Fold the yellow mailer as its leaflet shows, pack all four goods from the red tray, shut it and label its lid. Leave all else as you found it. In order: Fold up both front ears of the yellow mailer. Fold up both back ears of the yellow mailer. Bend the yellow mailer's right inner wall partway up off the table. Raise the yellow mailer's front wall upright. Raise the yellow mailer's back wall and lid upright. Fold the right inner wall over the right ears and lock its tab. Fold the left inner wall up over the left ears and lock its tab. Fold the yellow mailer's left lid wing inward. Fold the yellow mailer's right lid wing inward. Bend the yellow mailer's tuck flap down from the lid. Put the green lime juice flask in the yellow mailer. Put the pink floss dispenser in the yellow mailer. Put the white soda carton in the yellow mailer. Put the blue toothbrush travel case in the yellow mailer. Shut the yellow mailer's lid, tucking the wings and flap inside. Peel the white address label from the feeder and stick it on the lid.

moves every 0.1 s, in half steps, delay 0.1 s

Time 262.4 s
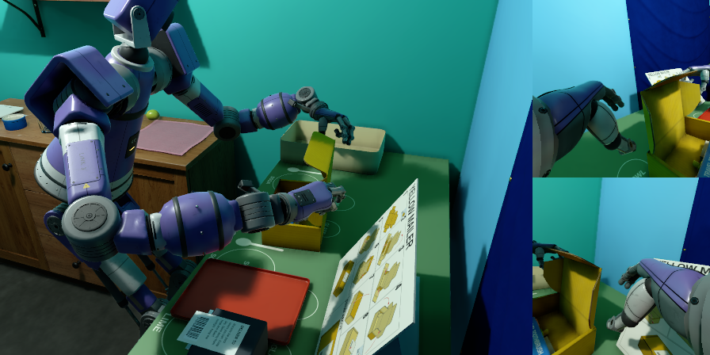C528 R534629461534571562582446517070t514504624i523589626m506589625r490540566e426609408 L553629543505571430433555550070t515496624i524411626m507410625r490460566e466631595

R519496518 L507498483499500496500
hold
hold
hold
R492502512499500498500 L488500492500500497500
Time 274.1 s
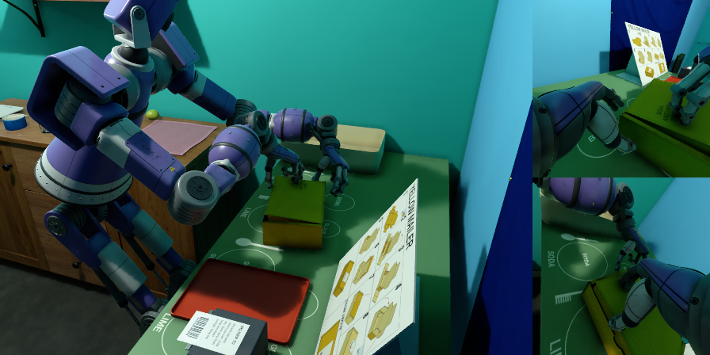C528 R511650525497600499591503542066t513507624i525588626m506589625r490540566e461616447 L544661535457575450436513575071t515496625i524410625m507410625r490460566e479622591

R497518500498500504500t502497500i500496500
R497514500i499497500
R500508500i499498500m500501501
hold
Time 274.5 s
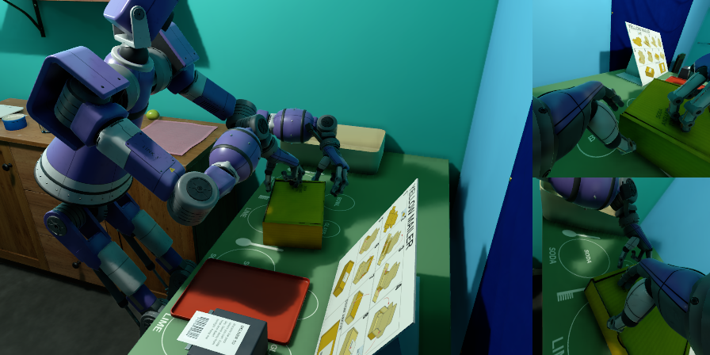C528 R511652525496600498591505542068t515505624i524585626m506589625r490540566e460617448 L544660535457576450436513575071t515496625i524410625m507410625r490460566e479622591

R502504499498500501500i499501500
R500502497499500498500t500504501i500497500m501497501 L501496502
R496484493504504489500t500509500i500492499m500492500 L508476503500502500500
R495464486510508478500t500512500i500489500m500488500 L515456505503504497500
R492454475513512470500t500510500i500488500m500488500e474504459 L508448509510510494500
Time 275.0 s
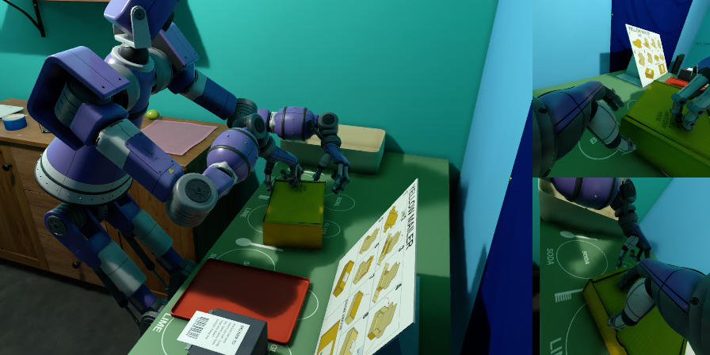C528 R511648524504600501592496539052t515513624i524578625m506581625r490540566e458618445 L546656536457576451437513576071t515496625i524410625m507410625r490460566e481620591

R488458462512514468500t500510500i500488500m500488500 L496450511516518488500
R483472438508518469500t500510500i500489500m500488500 L488458513519522486500
R479486415503522473500t500510500i500494500m500493500 L484468512519522486500
R475492402503524473500t500506500i500497500m500495500 L483472507520524483500
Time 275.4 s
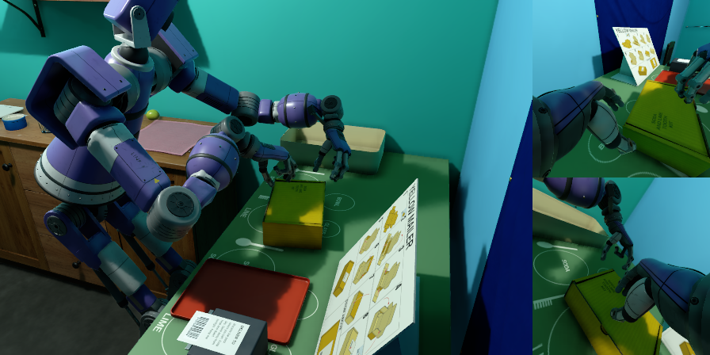C528 R508642511527596505593473526026t515525625i524565626m506567625r490540566e448620432 L544647539459586468450508586071t515496625i524410625m507410625r490460566e483616595

R474496401503526473500t500504500m500497500e420504430 L481476503520524483500
R475496399502526475500i500498500m500499500 L482482500517522483500
R475496402502526475500t501506498i499496499m500497499r500501499 L483484496517522483500
R474498401502526475500t500502500i500499500m500499500r500501500 L481488493517522483500e504488510
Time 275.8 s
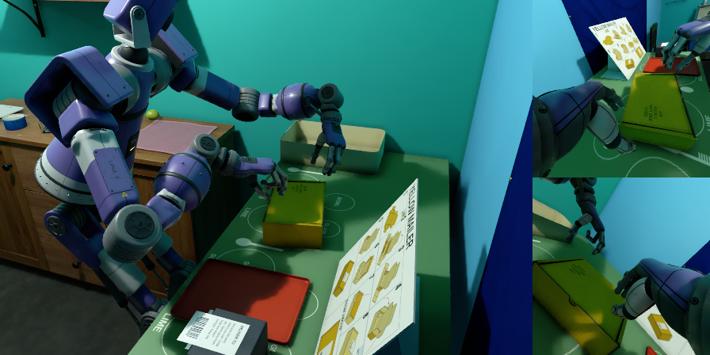C528 R503640490546589501589455508018t515530624i524562625m506564625r490540566e429620418 L540643540468594487466501594071t515496625i524410625m507410625r490460566e484613597

R471498400502524475500i500501500 L481490490515522481500
R468498400502522475500e410468449 L481492490514524480500
R464502404500522476500e415460455 L481492490514522480500
R458504407500518479500r500499500e418450461 L479494489515522481500
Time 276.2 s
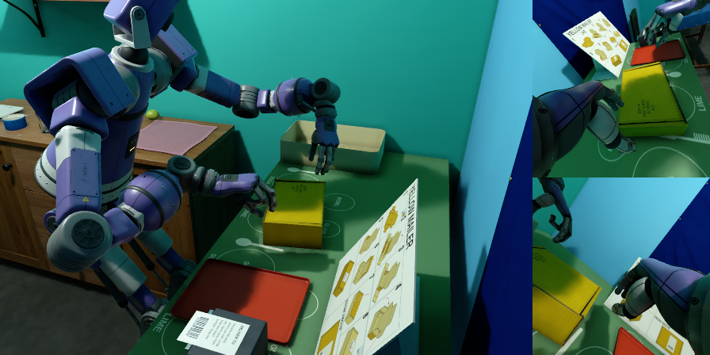C528 R497640467561579493579439493018t515530625i524563625m506563625r490541566e409614407 L536641538482598503482494598071t515496625i524410625m507410625r490460566e484612599

R452506409498516480500e422442462 L479494489515522481500
R446508411497514481500 L479496489515522481500
R442510413497510484500 L481496490515520481500
R438512414495510486500 L488496495509512489500
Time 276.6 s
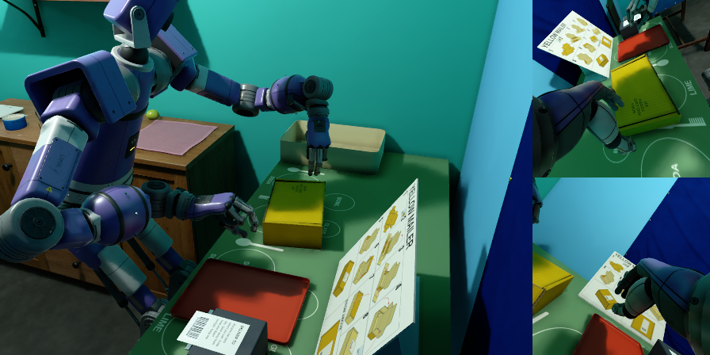C528 R486641448570570485569429486018t515530625i524563625m506563625r490540566e393599400 L533640537498599516496484599071t515496625i524410625m507410625r490460566e484611599

R437512417495510486500 L496498498503504497500
R439512418497508484500
R437512417497508484500
R437512417497508487500
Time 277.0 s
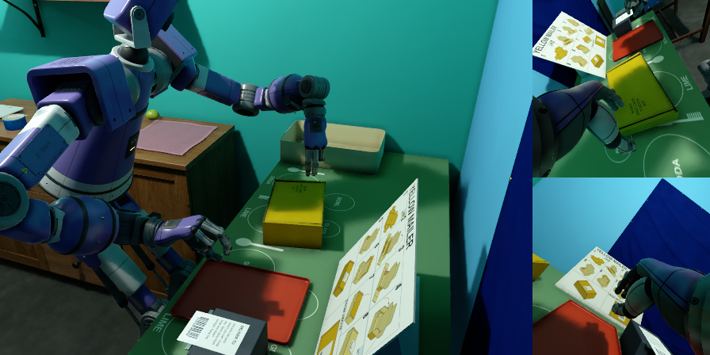C528 R472643429576561479559421485018t515530625i524563625m506563625r490540566e386585397 L532640536499598518498482598071t515496625i524410625m507410625r490460566e484610599

R437512417497510487500
R437512417495510486500
R440514417495510486500
R446522420495508483500
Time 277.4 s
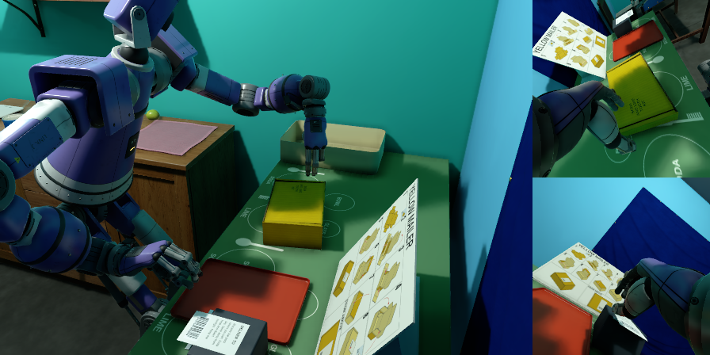C528 R458645411581552473550415484018t515530625i524563625m506563625r490540566e384579396 L532640536499598517498483598071t515496625i524410625m507410625r490460566e484610599

R452532425494508478500
R476548449492506475500
R501554477491504478500
R510536494495504486500
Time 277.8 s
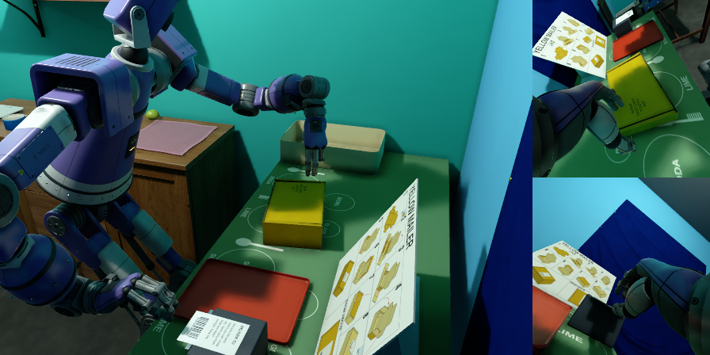C528 R453654399587536468534407487018t515530625i524563625m506563625r490540566e383592399 L532640536499598517498483598071t515496625i524410625m507410625r490460566e484610599

hold
hold
R501500502498500501500
hold
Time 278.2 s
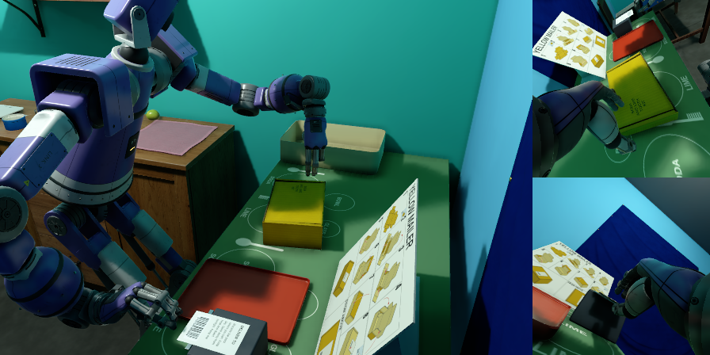C528 R454655399588534467532406488018t515530625i524563625m506563625r490540566e383594400 L532640536499598517498483598071t515496625i524410625m507410625r490460566e484610599

R500502500500500500500
hold
R502500499
R510498494
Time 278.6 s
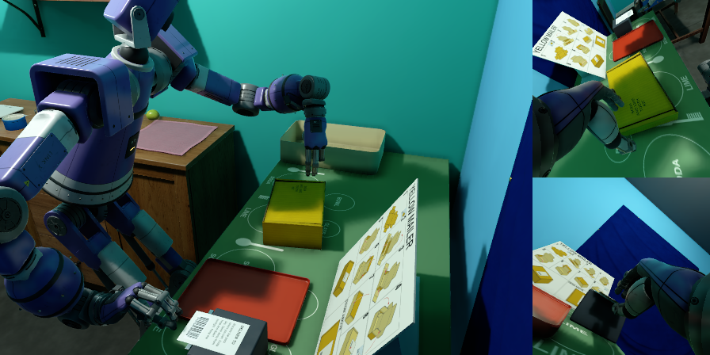C528 R454655399588534467532406488018t515530625i524563625m506563625r490540566e383595400 L532640536499598517498483598071t515496625i524410625m507410625r490460566e484610599

R522498489e513498497
R528498486
R529498488
R526500488
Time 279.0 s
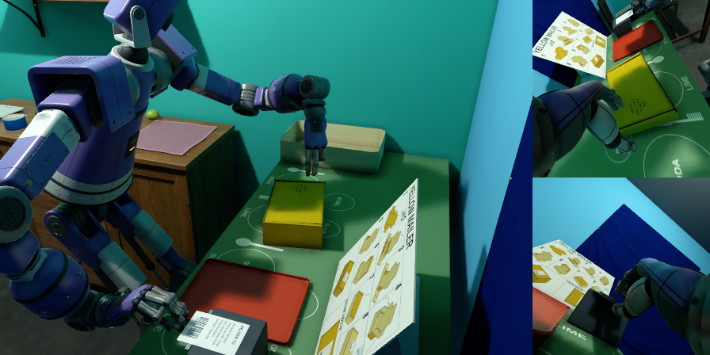C528 R459655397588534467532406488018t515530625i524563625m506563625r490540566e386595399 L532640536499598517498483598071t515496625i524410625m507410625r490460566e484610599

R525498489
R515498492
hold
hold
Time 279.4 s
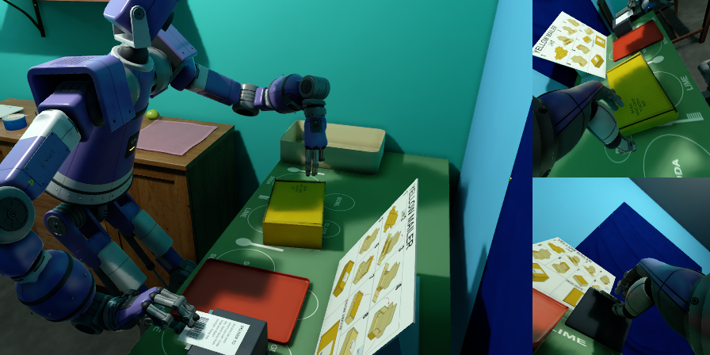C528 R462655395588534467532406488018t515530625i524563625m506563625r490540566e386595399 L532640536499598517498483598071t515496625i524410625m507410625r490460566e484610599

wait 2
Rt500504500i500498500m500497500
Rt500506500i500495500m500495500
Rt500506500m500495500
Rt500506500i500495500m500495500
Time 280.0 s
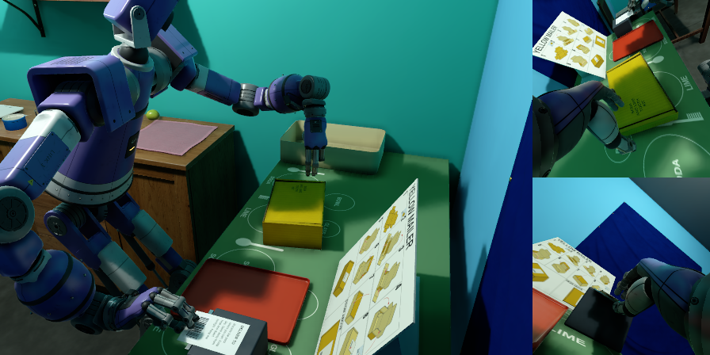C528 R462655395588534467532406488009t515535625i524559625m506559625r490540566e386595399 L532640536499598517498483598071t515496625i524410625m507410625r490460566e484610599

Rt500505500i500495500m500495500
Rt500505500i500495500m500495500
Rt500505500i500494500m500494500
Rt500505498i500498499m500498499
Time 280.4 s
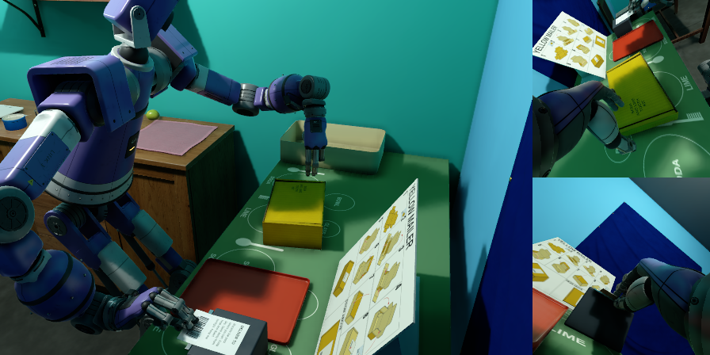C528 R462655395588534467532406488000t515540625i524554626m506554626r490540566e386595399 L532640536499598517498483598071t515496625i524410625m507410625r490460566e484610599

Rt501510496i499497498m500497497r500501498
Rt501515494i498495497m499495496r500500497
Ri498494497m499493496r500500497
Ri498493497r500500497
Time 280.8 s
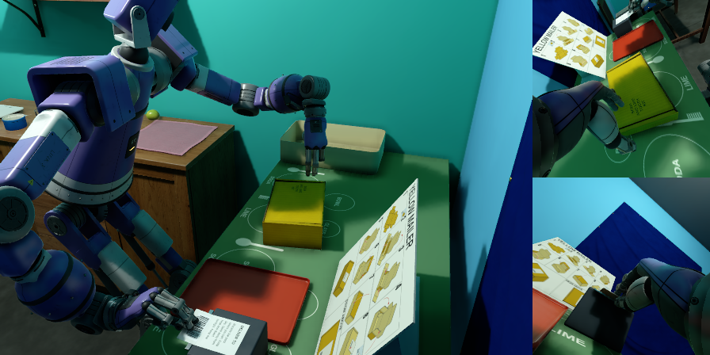C528 R463655395588534467532406488000t515542624i523554625m506554625r490540563e386595399 L532640536499598517498483598071t515496625i524410625m507410625r490460566e484610599

R500498500r500500497
R500490500t502513495r500500497
R502482499r500501497
R503476500
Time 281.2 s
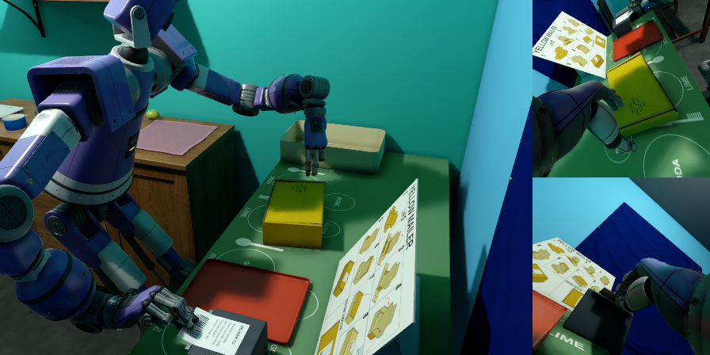C528 R463653395588534467532406488000t515543624i523554625m506554625r490541559e386593399 L532640536499598517498483598071t515496625i524410625m507410625r490460566e484610599

R503472500r500501497
R503464500
R502452499
R503446497r500501499
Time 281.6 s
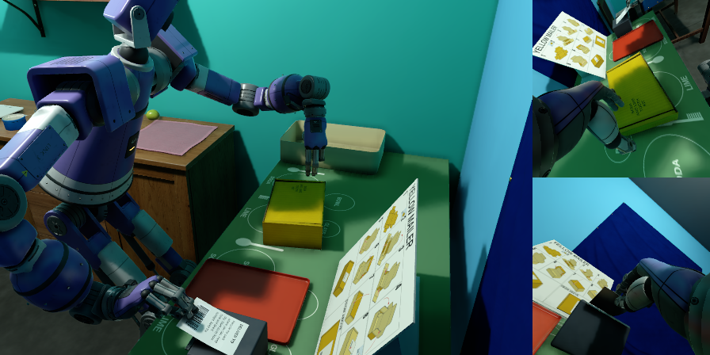C528 R463645395588534466532406488000t515543624i523554625m506554625r490542557e385586397 L532640536499598517498483598071t515496625i524410625m507410625r490460566e484610599

R504446499
R504446499
R504452499
R503470500
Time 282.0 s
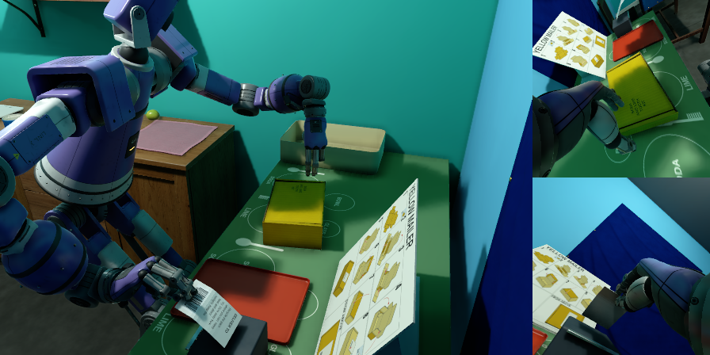C528 R464633394588534466532406488000t515543624i523554625m506554625r490543556e385576396 L532640536499598517498483598071t515496625i524410625m507410625r490460566e484610599

R500490500
hold
hold
R517502538500498500500
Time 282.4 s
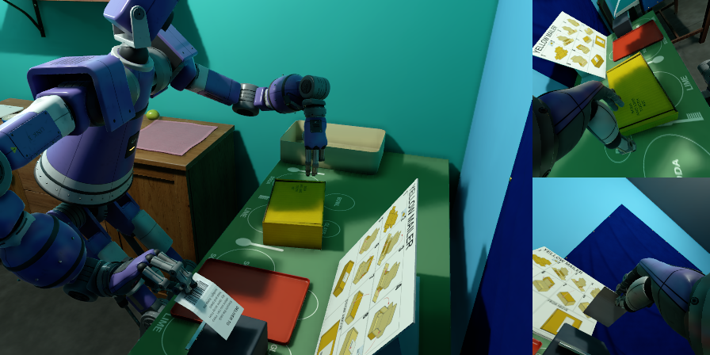C528 R464632394588534467532406488000t515543624i523554625m506554625r490543556e384574396 L532640536499598517498483598071t515496625i524410625m507410625r490460566e484610599

R536500577500496500500
R544498592500494500500
R544500592500494500500
R543500595500494500500
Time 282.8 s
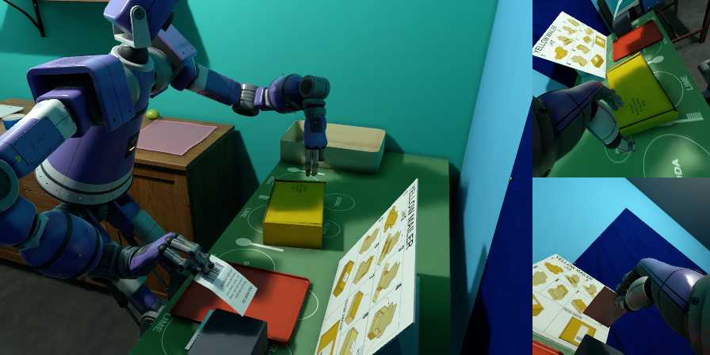C528 R473632413589534469532406489000t515543624i523554625m506554625r490543556e386584396 L532640536499598518498482598071t515496625i524410625m507410625r490460566e484610599

R543500595500494500500
R545498596500492500500
R545500594500492500500e527570519
R543500595500494500500e534574523
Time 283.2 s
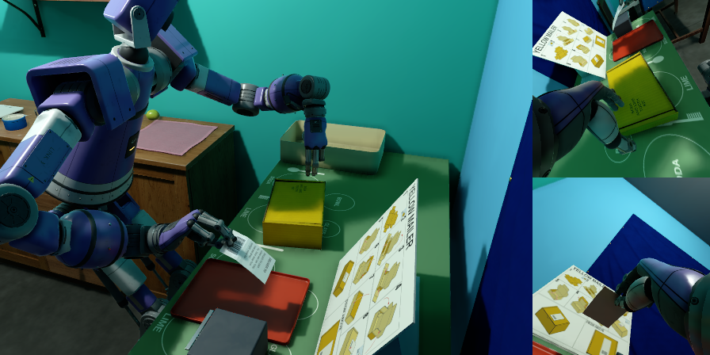C528 R482632433590534473533406491000t515543624i523554625m506554625r490543556e390599400 L532640536499598518498482598071t515496625i524410625m507410625r490460566e484610599

R543500595500494500500
R542500593500494500500
R545500594500494500500
R544500592501492502500e547568547
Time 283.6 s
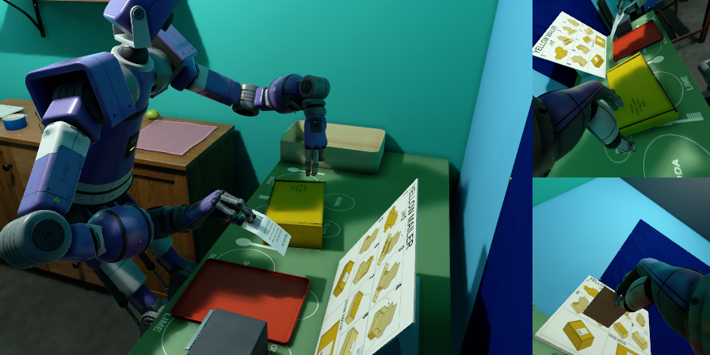C528 R492632454591534476533406492000t515543624i523554625m506554625r490543556e398616408 L532640536499598518498482598071t515496625i524410625m507410625r490460566e484610599

R545500594501492502500e553564552
R543500595500494500500t501512496r500501500e554562559
R545500596500494500500e554558564
R542500596500494500500e552550569
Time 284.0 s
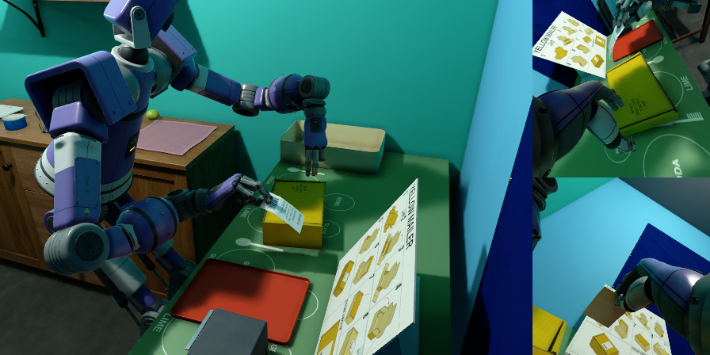C528 R502632475592534480534406493000t515543624i523554625m506554625r490543556e410630421 L532640536499598518498482598071t515496625i524410625m507410625r490460566e484610599

R541502595500494500500e552544571
R535506597500494500500e549540577
R528512595e542536578
R520512586e533528574
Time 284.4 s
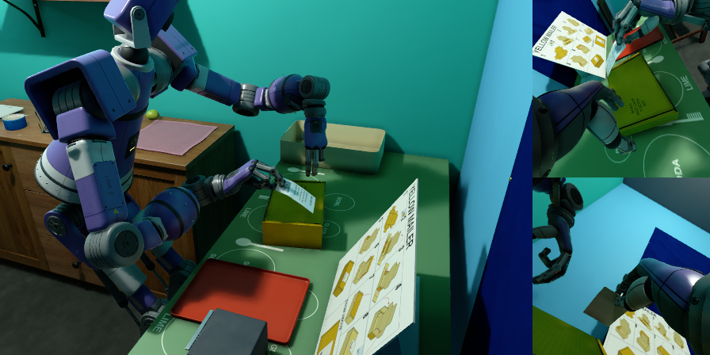C528 R510633496593534483534406495000t515543624i523554625m506554625r490543556e421639438 L532640536499598518498482598071t515496625i524410625m507410625r490460566e484611599

R513510566e522518558
R506508537
hold
hold
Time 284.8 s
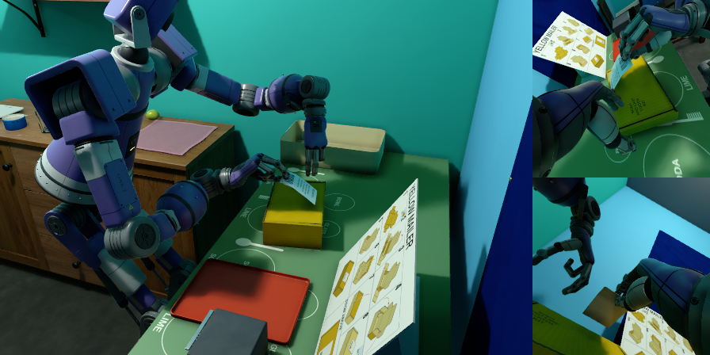C528 R511635505593534483534406495000t515543624i523554625m506554625r490543556e424641447 L532640536499598517498483598071t515496625i524410625m507410625r490460566e484610599

R499500498
hold
hold
R497512500
R494526500 L499500496
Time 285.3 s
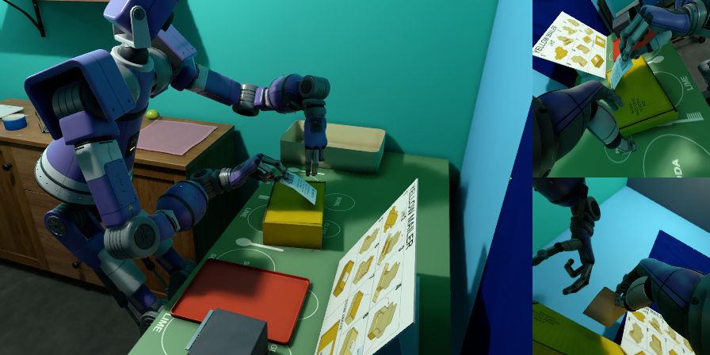C528 R511635505593534484534406495000t515543624i523554625m506554625r490543556e423641446 L532640536499598517498483598071t515496625i524410625m507410625r490460566e484610599

R494532500 L495502473
R494530500 L491504444
R494530500 L487506421
R494530500500498500500 L484508413
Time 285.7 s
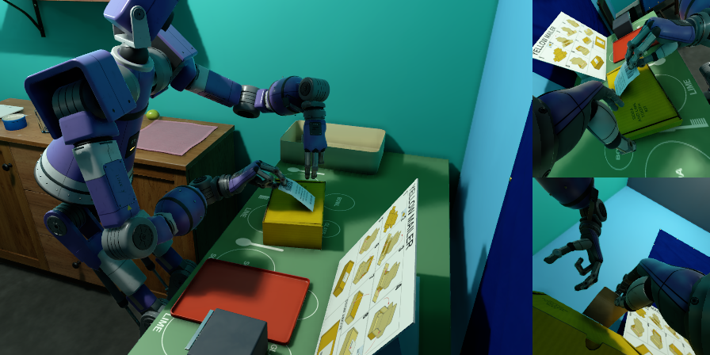C528 R510642505593534484534406495000t515543624i523554625m506554625r490543556e422642447 L531641528499598518498482598071t515496625i524410625m507410625r490460566e487612593

R494528500 L487514424
R496524498 L491520447
R496520501 L494530468
R497518503 L497536484
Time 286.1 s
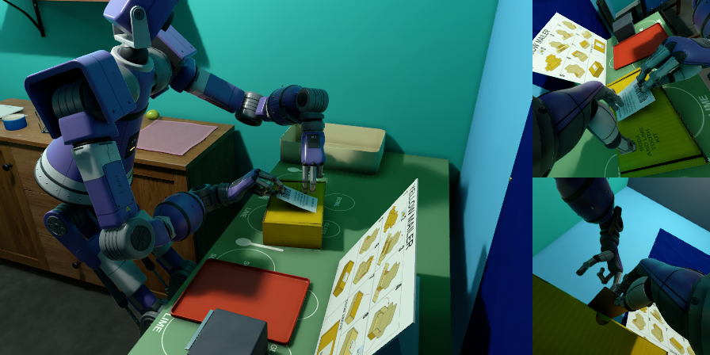C528 R509647505593534485534406495000t515543624i523554625m506554625r490543556e420643447 L528644514499598518498482598071t515496625i524410625m507410625r490460566e488615584

L498532494
L499524498
R499500498 L500518500
L501516502
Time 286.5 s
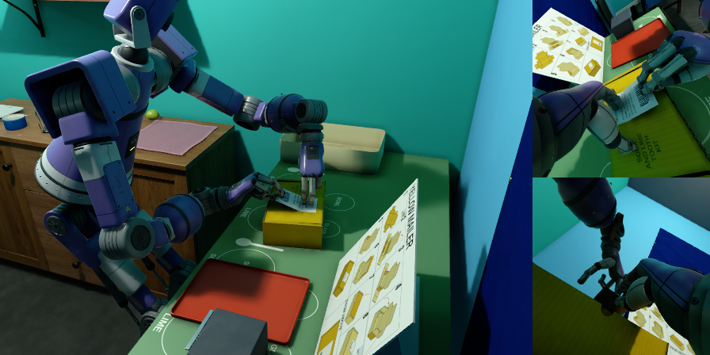C528 R508649505593534485534406495000t515543624i523554625m506554625r490543556e420643448 L528650512499598517498483598070t515496625i524410625m507411625r490460566e487617583

L500516503
Li499500500
Lm499497501
Li499499500
